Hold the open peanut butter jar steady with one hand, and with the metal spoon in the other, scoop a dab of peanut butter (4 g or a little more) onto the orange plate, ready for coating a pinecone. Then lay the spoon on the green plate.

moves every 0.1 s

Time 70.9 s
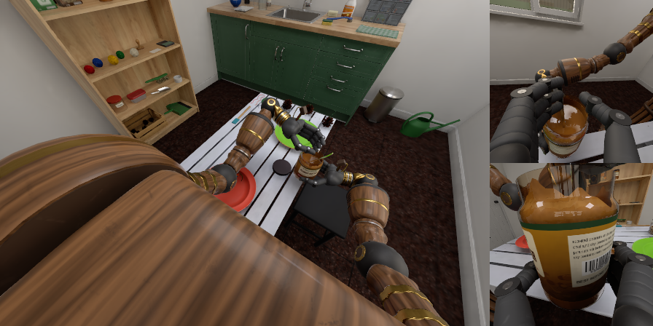C554 R564646348406507533533500594083t500450645i523551646m500551647r477551647e579614258 L564611349565523428426496432024t500522645i523479647m500480647r477479647e480618321

hold
hold
hold
hold
R502498504500504500500 L499498502502497499500
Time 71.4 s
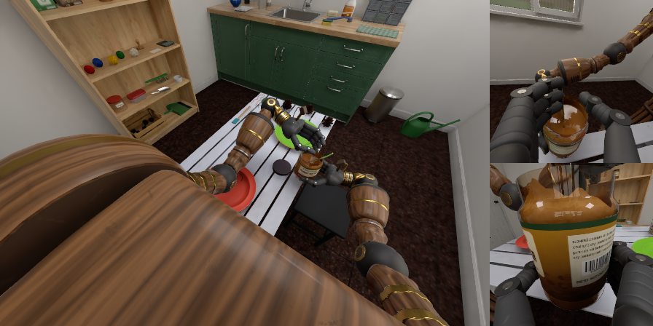C554 R565646348406507534534500594083t500450645i523551646m500551647r477551647e579614258 L564611349566523428427496432024t500522645i523479647m500480647r477479647e480618321

R505498509500507500500 L499497505505493498500
R507498514500510500500 L499496508507489498500
R509497519501514500500 L499495511508485498500
R509497520501515500500 L499495512509484497500
R509498520500515500500 L499496511509484497500
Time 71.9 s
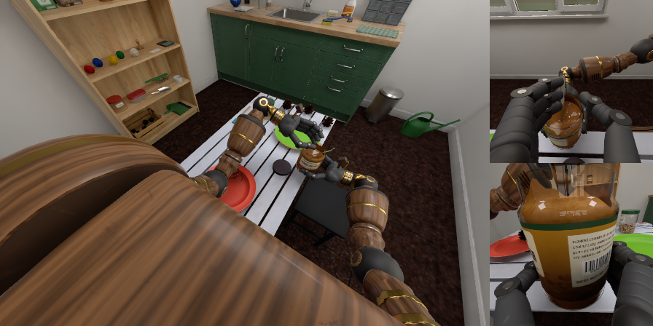C554 R570646358417507555555500584083t500450645i523551646m500551647r477551647e577617255 L564610355582529451446511416024t500522645i523479647m500480647r477479647e473623318

R509497521500516500500 L502498510509484497500
R509498520500516500500 L504500510509485497500
R509497520500515500500 L507502509510485497500
R510497521500515500500 L509503508510484497500
R510498521500515499500 L510504507509484497500
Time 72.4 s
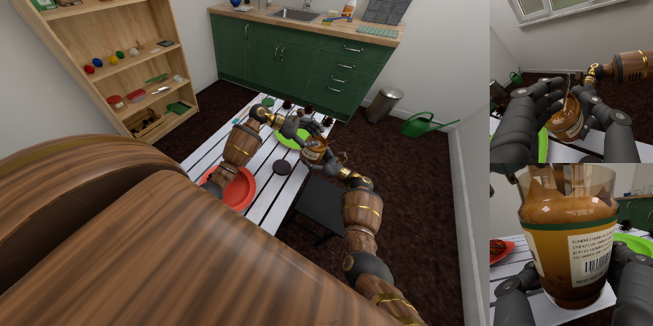C554 R576645370436507576577501564083t500450645i523551646m500551647r477551647e573620253 L568611362594530483474529408025t500522645i523479647m500480647r477479647e468629309

R509498519500515499500 L509504507509485497500
R506497516500512500500 L507503505507487498500
R504498511500509500500 L505502503505491498500
R503498506 L503501501503495499500
hold
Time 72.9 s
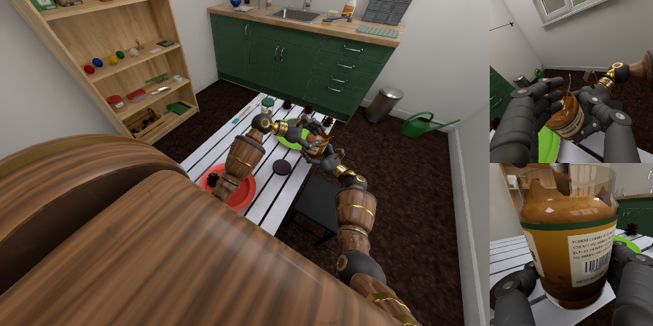C554 R579646377449507586586500551083t500450645i523551646m500551647r477551647e569621253 L571612365596528502491539408025t500522645i523479647m500480647r477479647e471632299

hold
R499498499500501500500
hold
hold
hold
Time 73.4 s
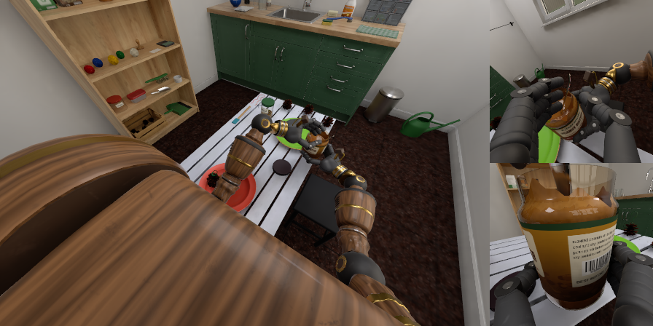C554 R579645377450507586586500550083t500450645i523551646m500551647r477551647e569621253 L571612364596528502491539408025t500522645i523479647m500480647r477479647e471633299

hold
R499497500
hold
hold
hold
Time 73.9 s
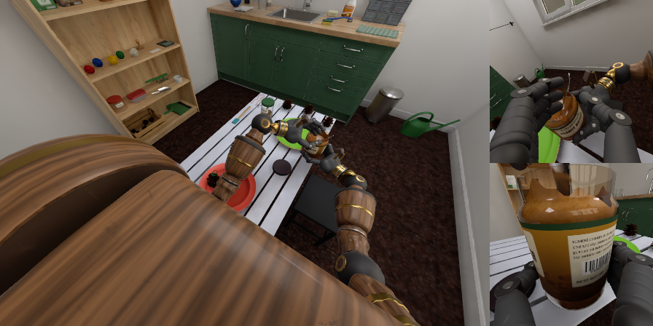C554 R579645377450507586586500550083t500450645i523551646m500551647r477551647e569621253 L571612364596528502491539408025t500522645i523479647m500480647r477479647e471633299

L505501502499501503500
L510502504499502506500
L515502505498502508500
L517504505498501509500
L517504503499501506500
